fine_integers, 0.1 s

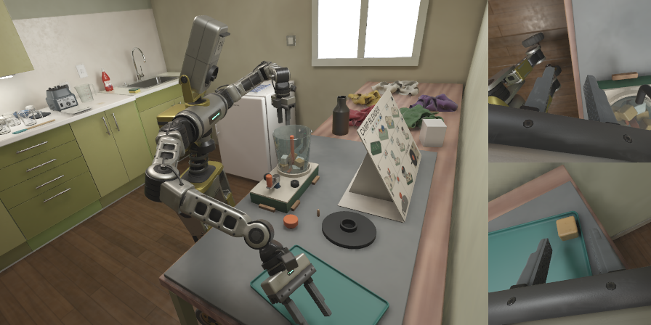R 585 -629 1012, 65 -41 -64, -53 -85 0, 49. L 351 204 1128, 0 0 -100, 80 -60 0, 39. Base. Camera 620 -995 1589, -34 82 -47, 94 32 -12
58472,-62918,101240,25494,-7307,11933,4874,35090,20425,112835,-28051,-14104,71,3895,0,0,0

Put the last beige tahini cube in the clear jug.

58747,-63030,100940,25609,-7099,11987,4574,35088,20417,112846,-28053,-14104,68,3895,1,5,2
